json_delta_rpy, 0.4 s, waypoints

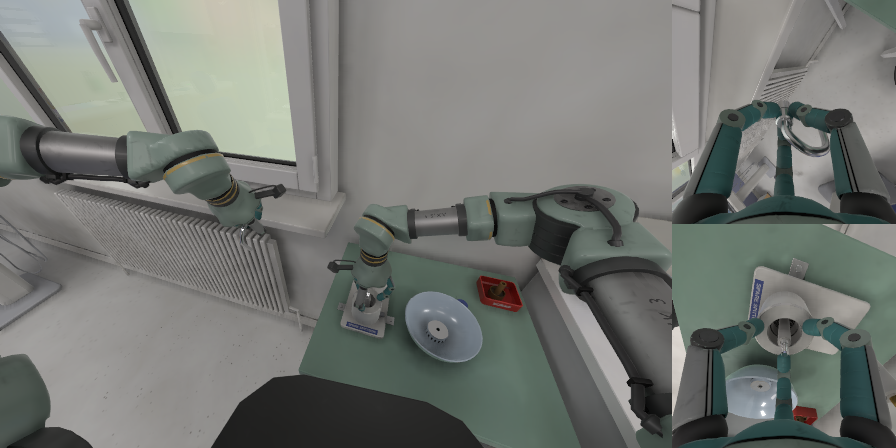R 466 1 89, 0 0 -100, 94 -34 0, 50, tips 0 -34 146, 28 16 146, -28 16 147. L 488 288 280, 53 8 -85, -48 -79 -38, 14, tips 0 15 146, 12 -7 146, -14 -7 146. Base. Camera 111 18 607, 77 15 -62, 19 -98 0

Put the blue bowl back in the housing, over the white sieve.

{"right": {"position": {"x": 1.9, "y": -9.8, "z": 50.0}, "rotation": {"roll": 0.1, "pitch": -0.1, "yaw": 0.0}, "grip": 0.92, "thumb": {"thumb_x": 0.0, "thumb_y": -43.3, "thumb_z": 0.2}, "index": {"index_x": 37.7, "index_y": 21.8, "index_z": 0.4}, "middle": {"middle_x": -37.8, "middle_y": 22.4, "middle_z": 0.4}}, "left": {"position": {"x": -0.3, "y": 0.4, "z": 0.0}, "rotation": {"roll": 0.1, "pitch": 0.1, "yaw": -0.4}, "grip": 0.00, "thumb": {"thumb_x": -2.0, "thumb_y": -21.9, "thumb_z": -12.1}, "index": {"index_x": -16.9, "index_y": 12.0, "index_z": -11.7}, "middle": {"middle_x": 22.0, "middle_y": 16.0, "middle_z": -16.0}}, "base": {"forward": -0.1, "left": 0.1, "turn_left": 0.0}}
